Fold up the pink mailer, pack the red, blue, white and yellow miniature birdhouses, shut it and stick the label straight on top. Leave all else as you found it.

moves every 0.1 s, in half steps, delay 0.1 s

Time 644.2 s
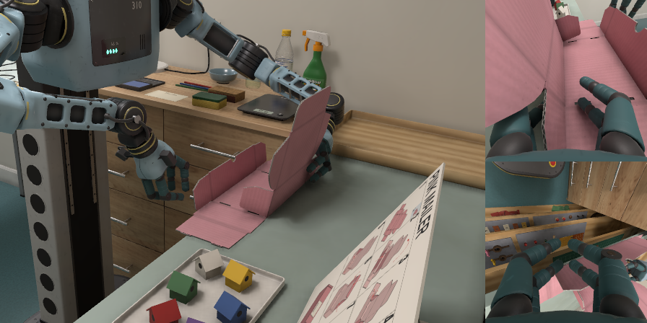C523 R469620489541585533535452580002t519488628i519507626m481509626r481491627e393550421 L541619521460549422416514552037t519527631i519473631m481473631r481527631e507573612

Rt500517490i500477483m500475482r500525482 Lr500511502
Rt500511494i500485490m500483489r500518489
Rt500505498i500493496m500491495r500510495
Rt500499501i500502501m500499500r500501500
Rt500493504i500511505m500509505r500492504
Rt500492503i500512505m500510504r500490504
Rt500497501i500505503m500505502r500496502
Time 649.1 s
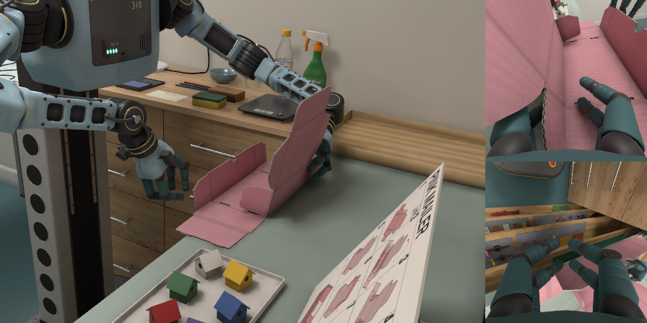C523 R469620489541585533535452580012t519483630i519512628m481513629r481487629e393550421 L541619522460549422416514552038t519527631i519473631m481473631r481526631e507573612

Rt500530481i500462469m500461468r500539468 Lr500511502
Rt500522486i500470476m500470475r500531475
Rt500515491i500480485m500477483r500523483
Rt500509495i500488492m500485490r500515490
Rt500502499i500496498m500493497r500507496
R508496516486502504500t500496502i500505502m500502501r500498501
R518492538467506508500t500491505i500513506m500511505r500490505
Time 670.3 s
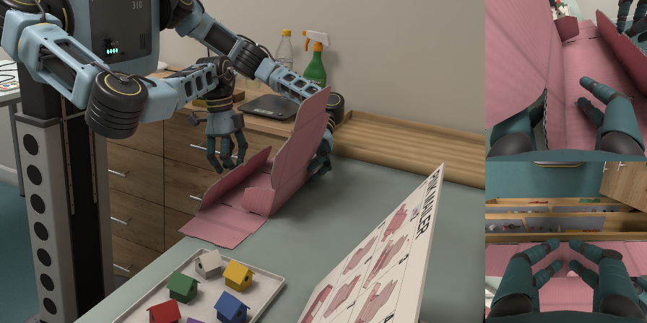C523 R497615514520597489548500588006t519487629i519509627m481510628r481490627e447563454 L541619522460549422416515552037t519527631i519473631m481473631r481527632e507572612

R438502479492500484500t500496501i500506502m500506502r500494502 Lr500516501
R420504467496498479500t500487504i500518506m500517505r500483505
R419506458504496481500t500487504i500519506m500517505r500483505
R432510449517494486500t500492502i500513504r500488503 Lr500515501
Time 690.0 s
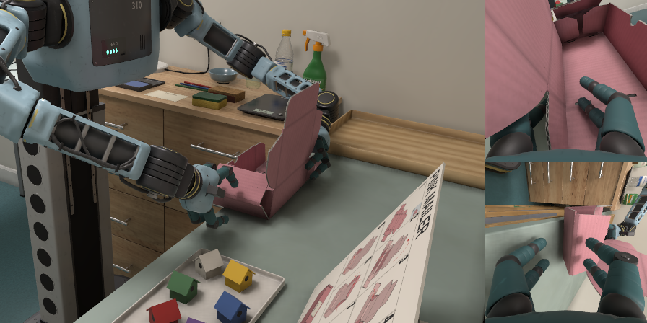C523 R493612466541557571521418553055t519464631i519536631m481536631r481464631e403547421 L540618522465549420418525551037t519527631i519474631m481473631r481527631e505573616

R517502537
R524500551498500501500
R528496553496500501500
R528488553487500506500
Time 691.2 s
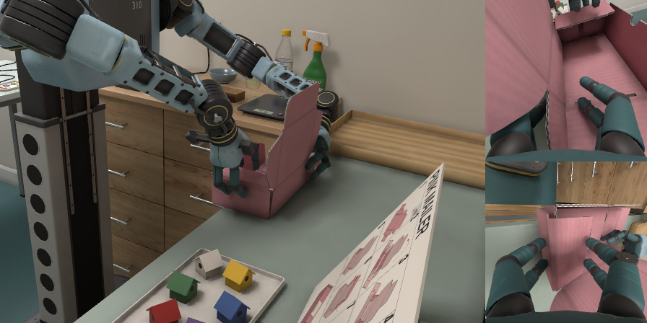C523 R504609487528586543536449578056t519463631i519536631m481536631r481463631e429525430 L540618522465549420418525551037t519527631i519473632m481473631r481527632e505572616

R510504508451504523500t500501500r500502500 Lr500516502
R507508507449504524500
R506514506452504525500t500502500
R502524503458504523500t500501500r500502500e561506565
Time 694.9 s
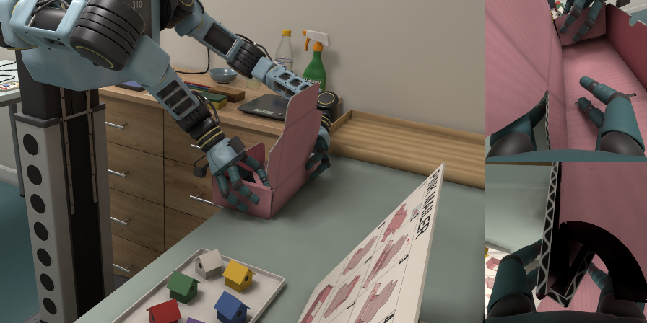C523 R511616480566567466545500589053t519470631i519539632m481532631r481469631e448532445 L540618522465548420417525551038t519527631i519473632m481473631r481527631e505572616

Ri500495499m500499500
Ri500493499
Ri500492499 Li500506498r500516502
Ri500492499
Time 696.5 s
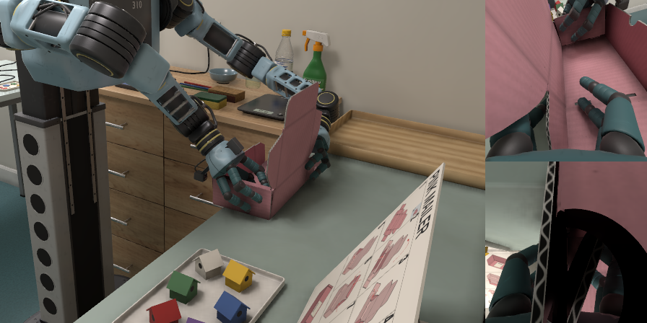C523 R512617479568565465546500589037t519480631i519533631m481520631r481479631e448534445 L540618522465549420418525551037t519527631i519474631m481473631r481527631e505572616

Rt500504500m500500499r500505500 Li500505499
Rt500504500m500501500r500505500
Rt500504500r500505500 Lr500515502
Rt500504500r500505500
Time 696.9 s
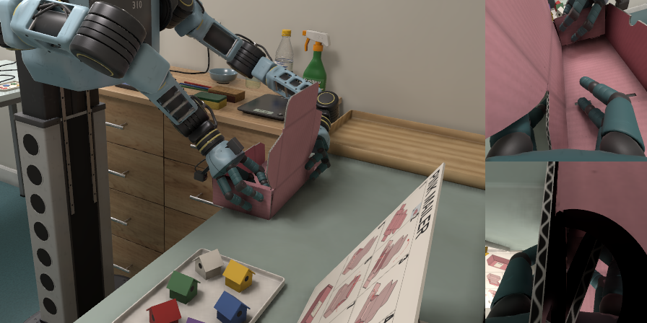C523 R512617479568565465546500589033t519484631i519533631m481520631r481484631e448534445 L540618522465548420418525551037t519527631i519474631m481473631r481527631e505572616

Rt500504500r500505500
Rt500504500r500500501
Rt500504500r500499500
Rt500503499i500493499m500493498r500507497
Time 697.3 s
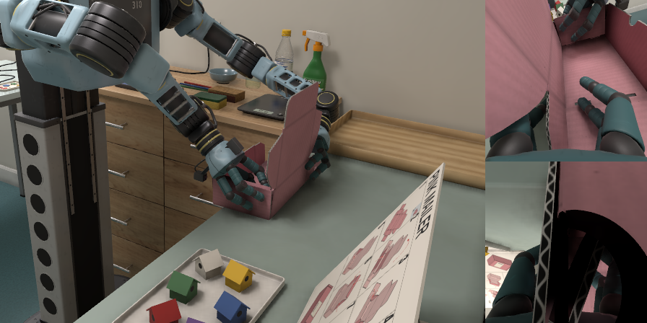C523 R511617479568565465546500589029t519489631i519534631m481521631r481487632e448534445 L540618522465549420418525551037t519527631i519474631m481473631r481527631e505572616

Rt500508496i500484497m500484494r500516493
Rt500513493i500475494m500476490r500523489
hold
Rt500512495i500486496m500480492r500519491
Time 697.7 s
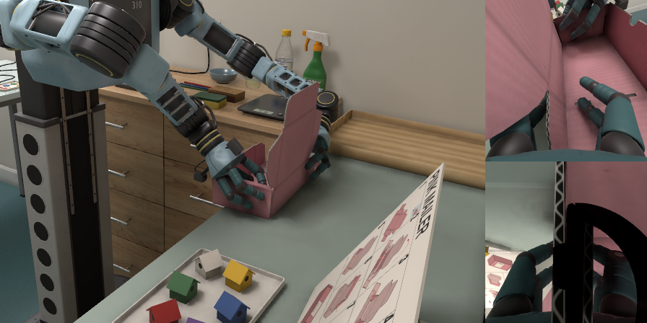C523 R511617479568565464546501589008t519493629i519517628m481514629r481494629e448534445 L540618522465549420418525551037t519527631i519474631m481473631r481527631e505572616

Rt500510496i500494498
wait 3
Li500505500
hold
hold
Li500504499
hold
hold
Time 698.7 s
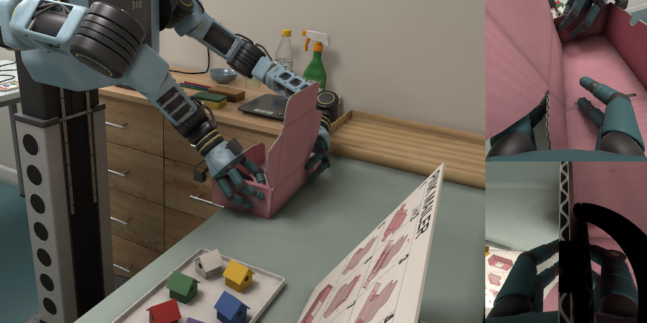C523 R511617479568565464546501589004t519494629i519514627m481514630r481494630e448534445 L540618522465549420418525551037t519527631i519474631m481473631r481527631e505572616

hold
hold
hold
Ri500493497r500517491
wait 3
R502504506t500508497i500495498m500484493r500515493
R502510506t500505498i500498499m500487495r500511495
R502514506t500504499i500501500m500490496r500509496
R502518506t500503499i500502501m500492497r500508497e497522495
R502522506t500502499i500503500m500493497r500507497e494532494 Lr500515503e496508498
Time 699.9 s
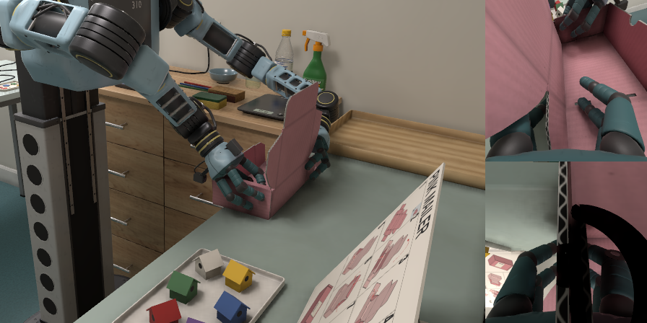C523 R511617479568564464546501589005t519493629i519515627m481514630r481493630e448535445 L540618522465549420418525551037t519527631i519473631m481473631r481527631e505572616

R503524505i500505502e493534493
R502520503i500505502m500494498e495526496
R502520503
Ri500503501r500507497 Lr500516502
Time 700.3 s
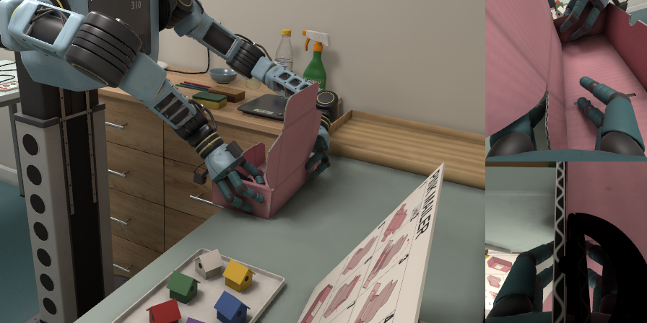C523 R511618479567565465546500589011t518492630i519519629m481513630r481492630e447538443 L540618522465549420418525551038t519527631i519473631m481473631r481526631e505573616

Rm500495498
Li500506499
hold
Rm500496499 Lr500517502
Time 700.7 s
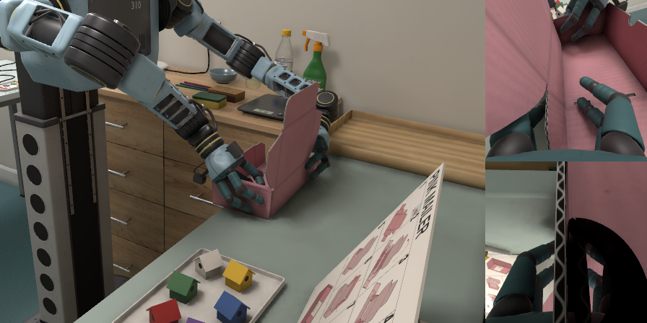C523 R511619479566566466546500589014t518492630i519522630m481513630r481492630e446538443 L540618522465549420418525551038t519527631i519473631m481473631r481526631e505573616

Rt500503499i500501500
R504518502r500507497
R504524502
R504526502 Lr500517501
Li500507498
R504524502496500493500 Lr500518501
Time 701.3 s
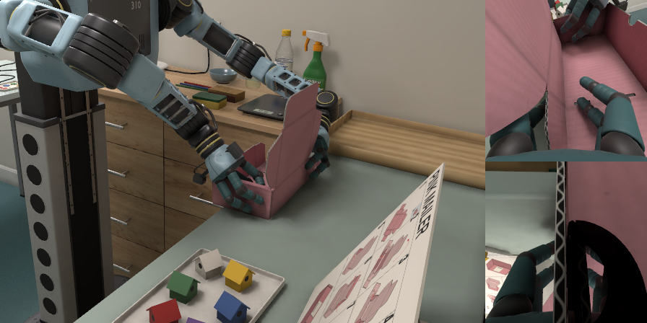C523 R511619479566567466546500589015t518491630i519522630m481514630r481492630e446538443 L540618522465549420418525551038t519527631i519473631m481473631r481526631e505573616

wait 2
Li500507499
hold
Lr500518502
R503524501t501503499i500501500m500497499r500507497
R503526501t501502499i500502500m500498499r500505498
R503530501i500503501m500499500
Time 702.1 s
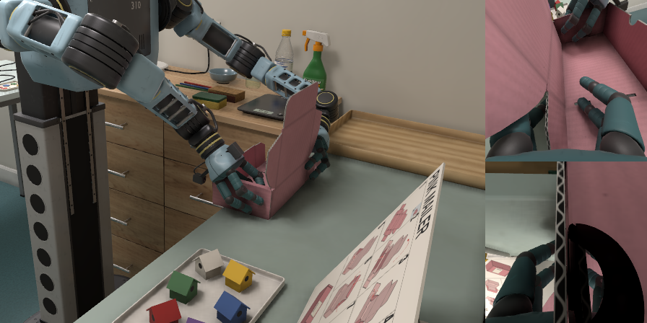C523 R511619479566568467545499589015t518491630i519523630m481513630r481491631e446538443 L540619522465549420418525551038t519527631i519473631m481473631r481526631e505573616

Rt500501500i500503501r500504499
R504530499i500503501m500499500
Rm500499500r500504499
Ri500502500m500500499
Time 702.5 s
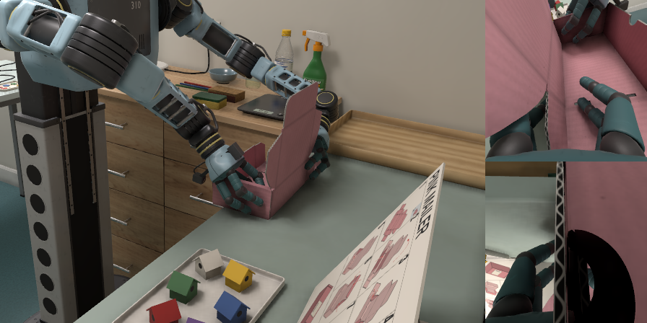C523 R511620479565569468545499589020t518490631i519526631m481514630r481490631e446538442 L540619522466549420418525551038t519527631i519473631m481473631r481526631e505573616

Rm500501500r500504499 Lr500519502
hold
hold
R506530498
hold
R506532498 Li500508498
Rt501502499r500504498
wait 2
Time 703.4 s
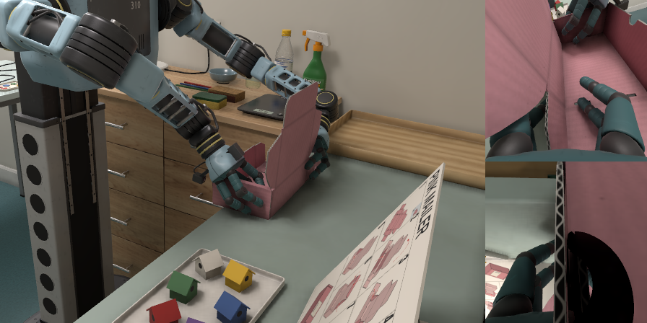C523 R511620480564570469545499589021t518489631i519527631m481514630r481490631e446538442 L540618522466549420418526551038t519527631i519473631m481473631r481526631e505573616

R505530497485502488500 Li500508499
R504530495482502491500
R503530493477502491500 Lr500520502
R502530492476502492500
R501530490476502492500
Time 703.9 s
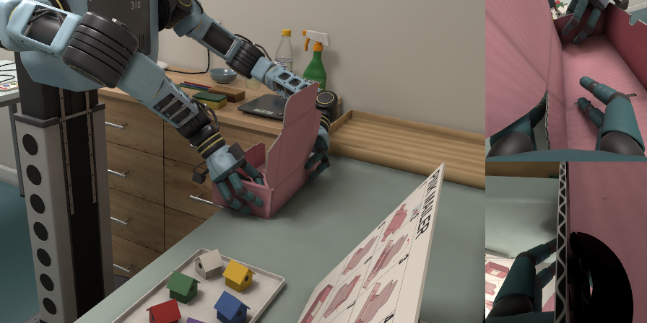C523 R511620480564570467544502590022t519490631i519528631m481515630r481490631e446538443 L540618522466549420418526551037t519527631i519473631m481473631r481526631e505573616

R501530490475502495500i500499500
R499530488475504495500 Li500508498
R499532488474504498500
hold
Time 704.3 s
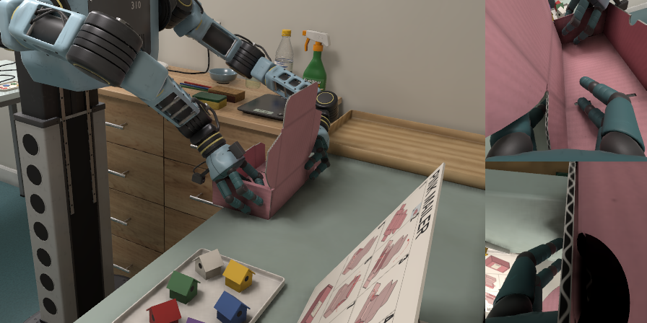C523 R511620479563569463543508590024t519491630i519531630m481515630r481490631e447538444 L540618522466548420418526551037t519527631i519473631m481473631r481526631e505573616

Rr500503499
hold
Rm500499500
hold
R503504498500500500500 L503504498500500500500
hold
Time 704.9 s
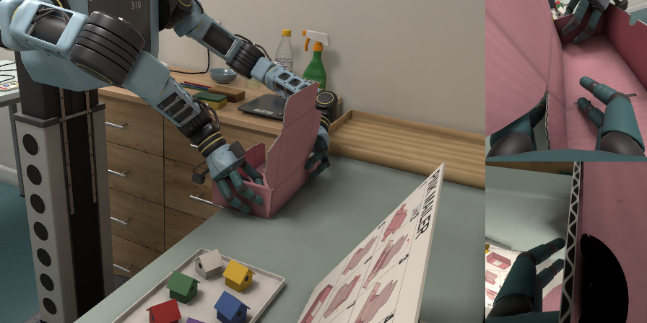C523 R511619479563568462543511589025t519491630i519533630m481515630r481491631e448538445 L540618522466548420418526551037t519527631i519473631m481473631r481526631e505573616

L503504498r500520502
hold
Li500504498r500515501
Li500503499r500514501
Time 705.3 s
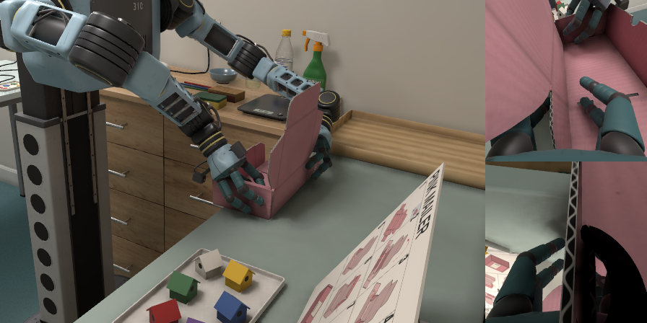C523 R511619479562569463543509590022t519491630i519530630m481515630r481491631e447538444 L541618522465549420418525551034t519527631i519477631m481473631r481531632e505573616

Li500502499r500512501
hold
Li500501499r500511500
Lr500510500
R499516496491504494500 L493518500i500501500r500509500
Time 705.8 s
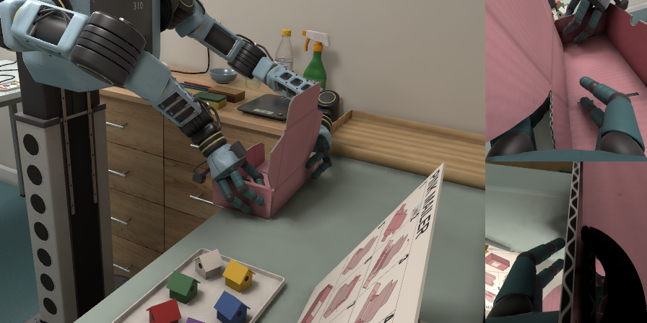C523 R511619479562569463543510590021t519491630i519529630m481515630r481491631e447537444 L541618522465549420418526551035t519527631i519476630m481473631r481531632e505573616

R500530493485506488500 L489530502499500498500i500501500r500508500
R497534492482506488500 L489532502r500508501
R499536491481504493500 L494532502
R499536491i500499500 Lr500511502
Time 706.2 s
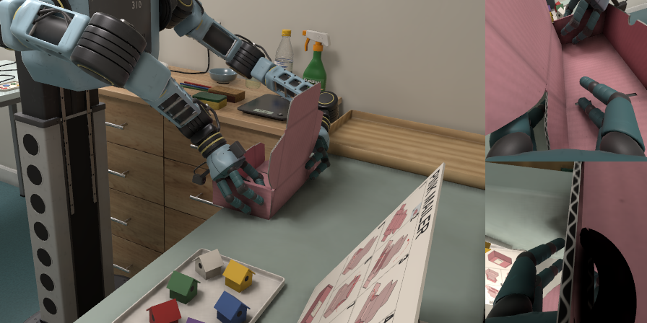C523 R511619478563567460544512589021t519491630i519529630m481516631r481492630e448538445 L540618522466548419418526551040t519527631i519471631m481473631r481526631e505573616

hold
L502528499503500498500i500507499r500514502
Li500508499
Lr500515503
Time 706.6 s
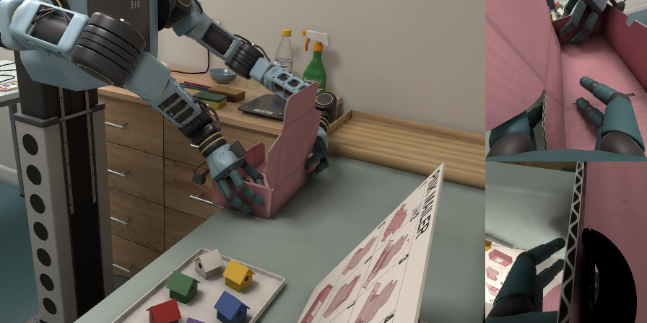C523 R511619478562567459544514589022t519491630i519530630m481516631r481492630e448539445 L539619522465548419418526551041t519527631i519470631m481473631r481524630e505573616

Li500509499r500516503
Li500509499r500517503
Li500510499
Lr500518503
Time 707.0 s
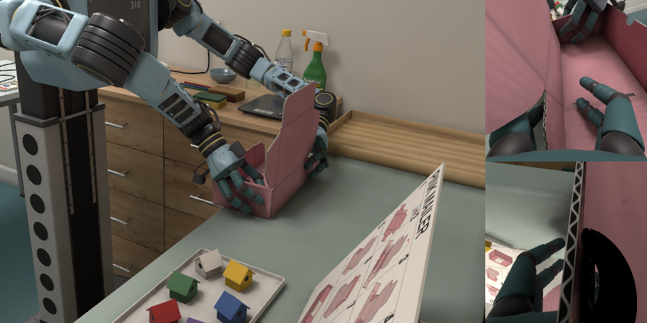C523 R511619478562567459544513589022t519491630i519530630m481516631r481492630e448539445 L539619522465548419418526551040t519527631i519471631m481473631r481524630e505573616

Li500510499
Lr500519503
hold
Lr500520503
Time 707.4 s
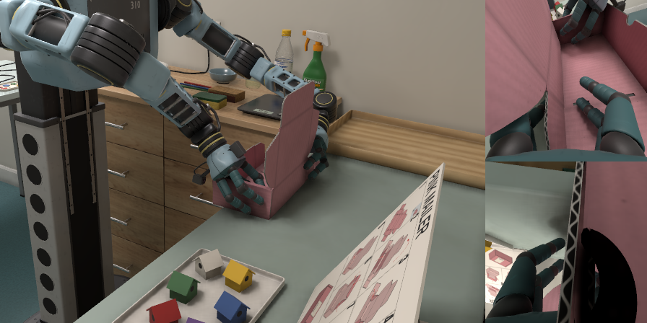C523 R511619478562567459544513589022t519491630i519530630m481516631r481492630e448539445 L539619522465548419418526551038t519527631i519473631m481473631r481525630e505573616

hold
Li500510498r500520503
Lr500521503
hold
hold
Lr500522502
hold
hold
Lr500523502
hold
Lr500524502
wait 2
Lr500525501
Li500510497
hold
Lr500525501
Lr500525501
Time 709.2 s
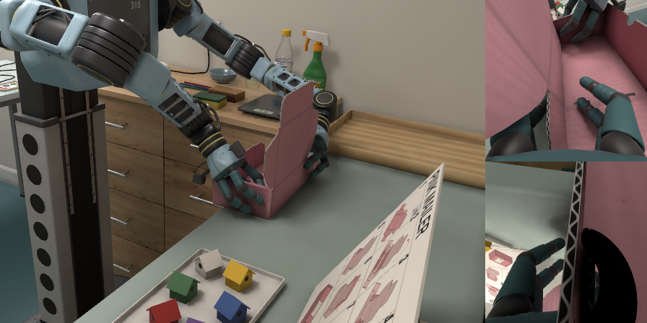C523 R511619478562567459544513589022t519491630i519530630m481516631r481492630e448539445 L539619522466548419418526551037t519527631i519474631m481473631r481525631e505573616

Li500508498r500526501
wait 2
R498530494491502489500t500499501r500501500
R501524497496502486500t500493501i500497501m500502500r500494501 Lr500527501
R502518499499502484500t500486501i500496501m500507500r500486501
R503510501502502482500t500485500m500509500r500483500 Li500507498
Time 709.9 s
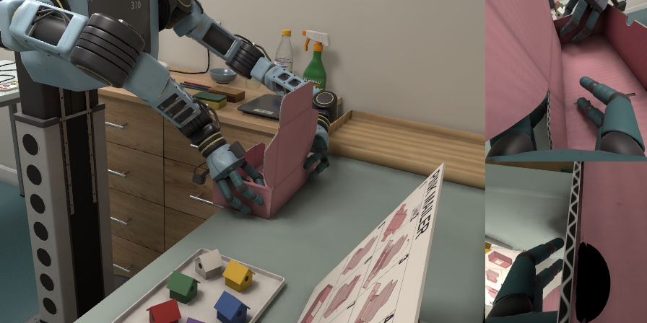C523 R511619478563567461544511589024t519488631i519528630m481517631r481490631e448539445 L540619522465548420418526551036t519527631i519475631m481473631r481526631e505573616

R504504502504502481500
R505500504505502482500r500492500
Li500506499
R502500503501500490500 Li500505499
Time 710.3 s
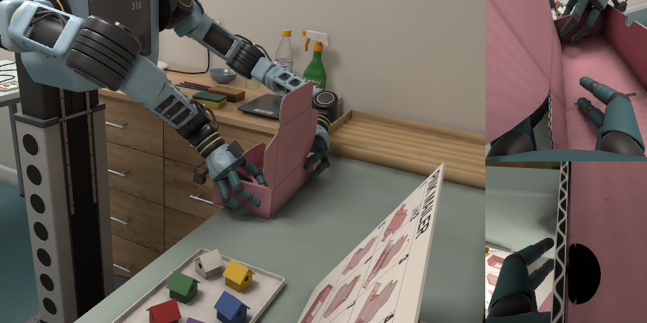C523 R511619479566566464546503589034t519475631i519526631m481525631r481476631e446539443 L540618522465548420418525551035t519527631i519475630m481473631r481527631e505573616

R496486505502500503500e499486498
R490470507507502514500e493466490 Li500504499
R488454508512502526500e488450486 Lr500526501e494508499
R488448508518502534500 Li500503499
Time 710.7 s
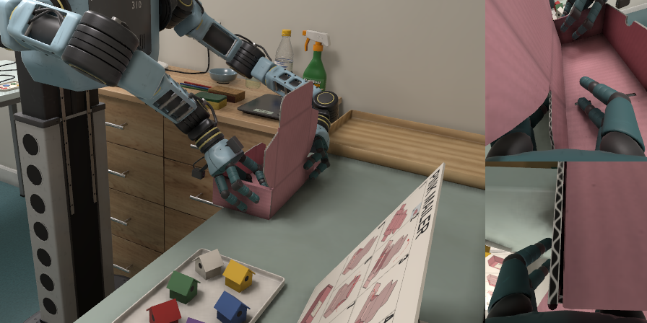C523 R510615480564569466546502589034t519475631i519526631m481526631r481475631e446537442 L540618522465548420418525551035t519527631i519475631m481473631r481527631e505573616

R488448508521502542500
R490452507524502547500 Li500503500
R493456507525502548500 Li500502500
R493458507526500550500
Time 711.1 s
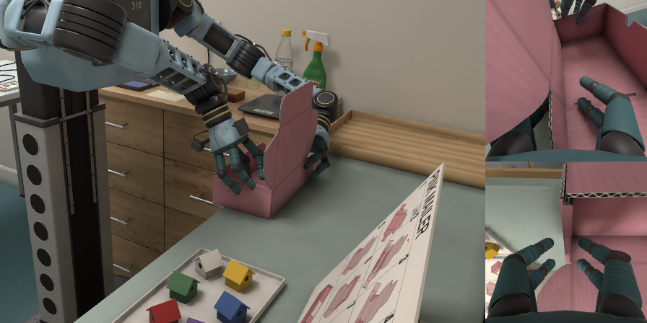C523 R507607481546585474546502589034t519475631i519526631m481526631r481475631e443529440 L540618522465548420418525551036t519527631i519475631m481473631r481527631e505573616

R492464503526500550500
R489472498527500552500 Li500502500
R485482488529502550500 Li500501500
R483492485527502547500
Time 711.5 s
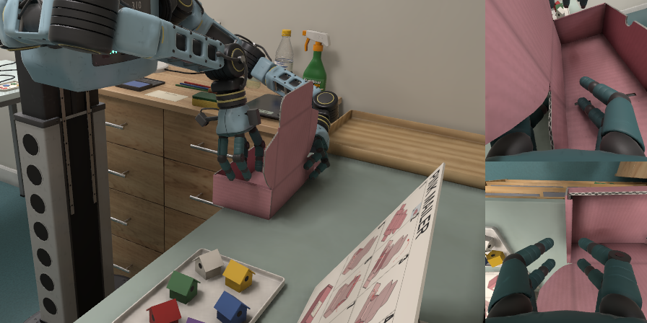C523 R505602481520597487546503589034t519475631i519526631m481526631r481475631e441526439 L540618522465548420418525551036t519527631i519475631m481473631r481527631e505573616

R488496486521500534500
hold
hold
Li500500499
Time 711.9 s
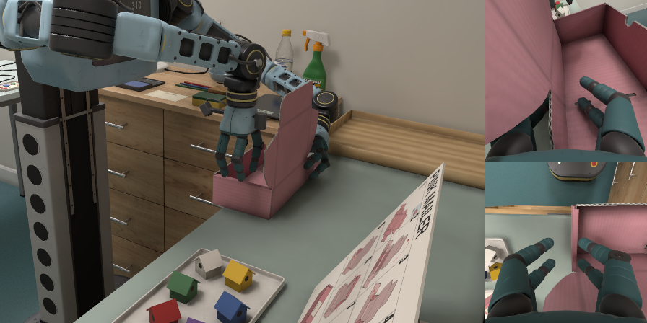C523 R502601480502600498546501589034t519475631i519526631m481526631r481475631e441528438 L540618522465548420418525551036t519527631i519475631m481473631r481527631e505573616

hold
Lr500527501
Li500500501
R503504501
R504504499
Li500499500
R504504499
hold
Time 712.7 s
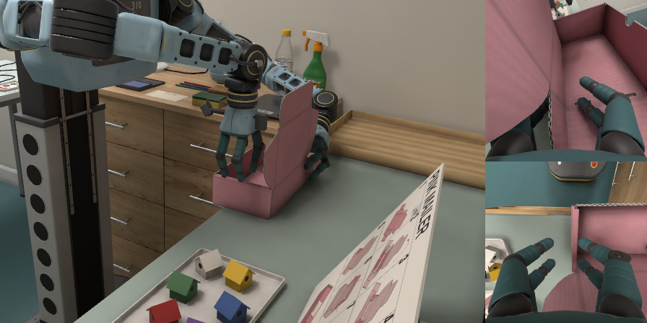C523 R502601480501600498546501589034t519475631i519526631m481526631r481475631e441529438 L540618522465548420418525551037t519527631i519474631m481473631r481526631e505573616

hold
hold
R516502535497500495500t500493500i500506500m500506500r500494500e523490523
R529500569494500492500t500483500i500516500m500516500r500484500
R542500599494498487500
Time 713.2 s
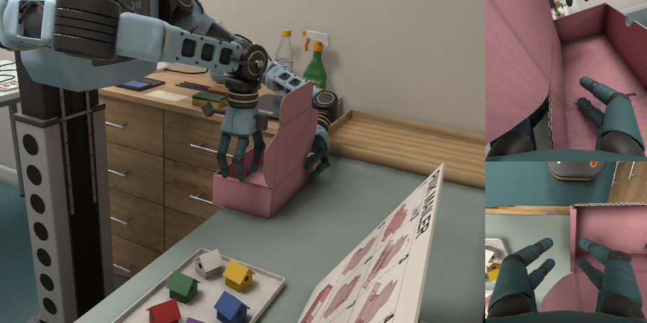C523 R503601482502600497546502589040t519472631i519528631m481528631r481472631e442528439 L540618522465548420418525551038t519527631i519473631m481473631r481526631e505573616

R544504603494498487500
R539528584
R533556557499500496500
R523582528504500502500e527546537 L497530499
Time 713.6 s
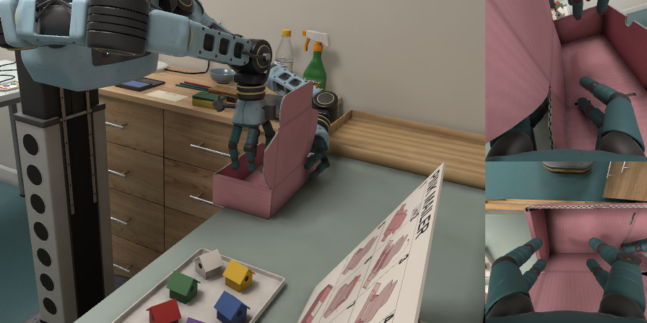C523 R510603497508599493545502589066t519458631i519541631m481541631r481459631e451528449 L540619522465548420418525551038t519527631i519473631m481473631r481526631e505573616

R516594506506500506500r500499500e518552527
R511592495506500508500e509554518
R508586490507500510500e506548516
R506570494506500508500e506542516
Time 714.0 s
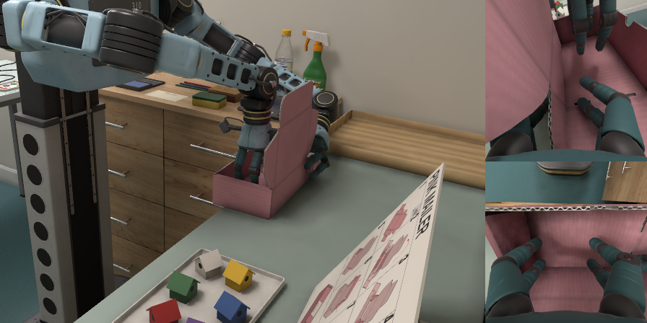C523 R512618499505600496545502589067t519458631i519541631m481541631r481459631e455536455 L540619522465548420418525551038t519527631i519473631m481473631r481526631e505573616

R504554495504500507500
R503534498
R502526496499500503500
Ri500502501
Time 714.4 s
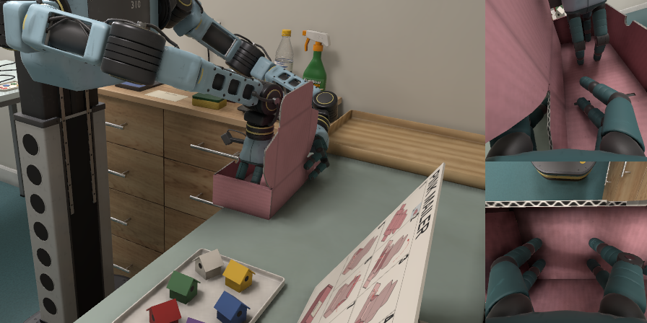C523 R513623499501600499545500589066t519458630i519540630m481541631r481458631e456542457 L539619522465548420418526551038t519527631i519473631m481473631r481525631e505573616

Rt499501501 Li500501500r500529501
Rm500501501
Ri500503502
L502518499t500498500i500505499m500504499r500504501
L504500502t500491498i500515496m500515496r500487497
L514490514507496500500t500483495i500527491m500526491r500475491
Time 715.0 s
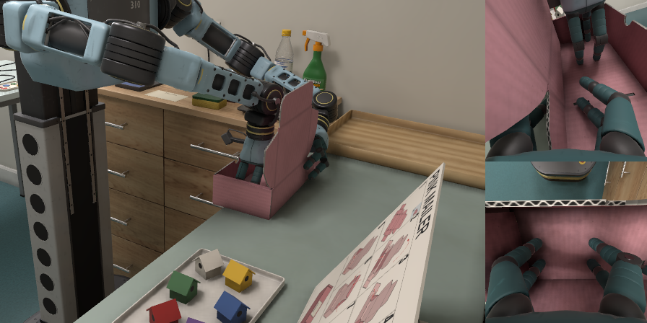C523 R513623499501600500545500589066t519458631i519540631m481541631r481459631e456542457 L539619522465549420418526551037t519526631i519473631m481475631r481524631e505573616

Ri500504502 L525488534516490502500t500482493i500532487m500528488r500470487
L533490553522486504500t500505502i500499500m500491503r500508502
L534498566525484505500i500492502m500481506r500519506
R497526495i500502501r500498500 L531500571527484504500t500513505i500488503m500477506r500521506
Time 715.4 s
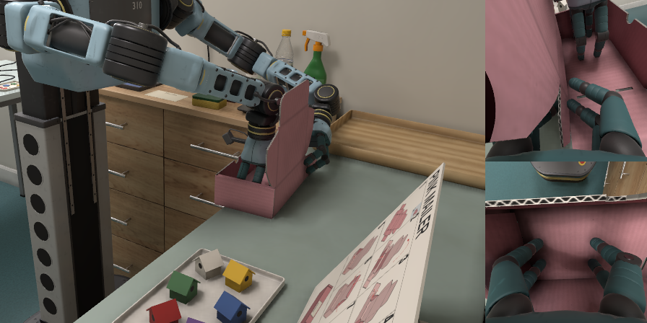C523 R513623499500600500545500589067t518459631i519543631m481543631r481460631e456542457 L543617527469555423415520549015t519515628i519484629m481489627r481511627e505570619

L512502562524486503500i500493502m500490503r500510503
Ri500502501 L487502549522490500500i500498500m500499500r500503500
L464502536518492495500r500499499
Rt500499501 L448502520518498488500
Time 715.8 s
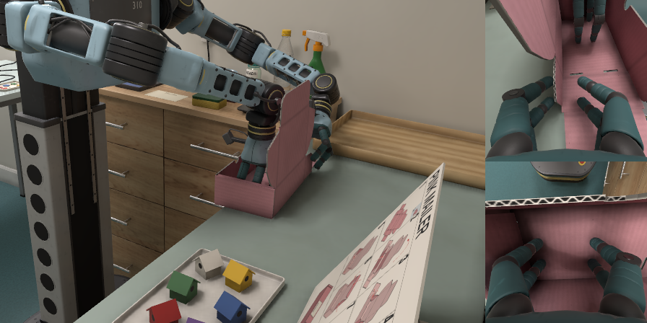C523 R513623499500600500545500589067t518459631i519542631m481543631r481459631e456542457 L544618538474565429411513544033t519524631i519475631m481474632r481526631e505565626

Rm500499500r500498501 L440502504521500481500r500499500
L437500489527504475500i500503500
Rm500498500r500499500 L441500472532506469500i500505500
Ri500502500 L449498457536504464500i500506500
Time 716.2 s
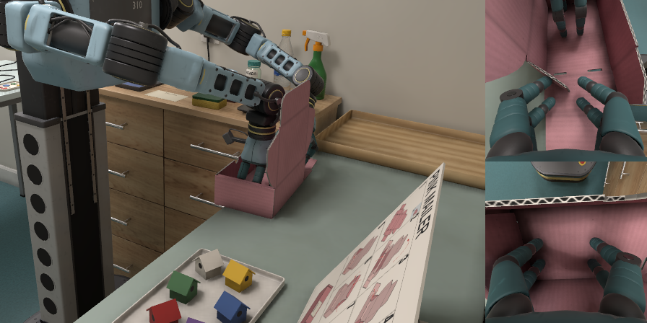C523 R513623499500600500545500589067t518459631i519542631m481542631r481458631e456542457 L535618539482576438413517546036t519524631i519472631m481475631r481525631e502559633

Rt501499500 L461496445538498460500i500506499
L475496437532488462500
Rt501498500i500501501r500501500 L487498434522478461500
L500500435507474464500
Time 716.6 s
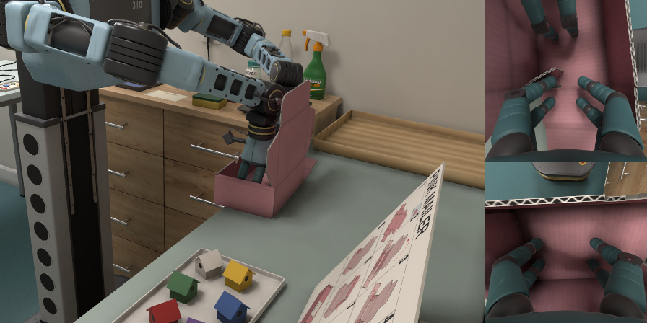C523 R513623499500600500544500590067t518459631i519542631m481543631r481458631e456542457 L529618530504590456416528548029t519524631i519479630m481475631r481524631e506561627

Rm500497500 L509504438494472466500i500499500e509530460
L512506449488478474500i500498501
L509506467489486483500i500497501
Li500497501
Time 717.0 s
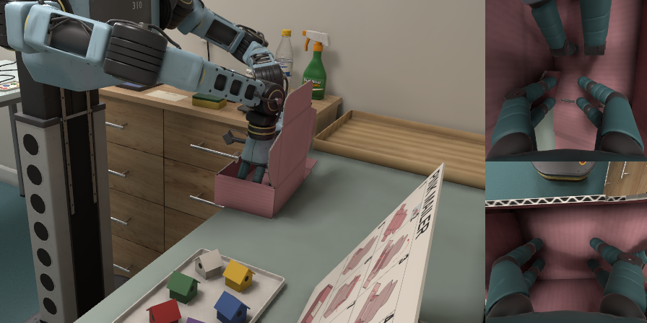C523 R513623499500600500544500590067t519459631i519542631m481542631r481458631e456542457 L530618522525586454417543535029t519524631i519478631m481475631r481524631e507565622

Rm500497501 Li500497500
Rt501497501r500502500 Li500497500
Li500496500
hold
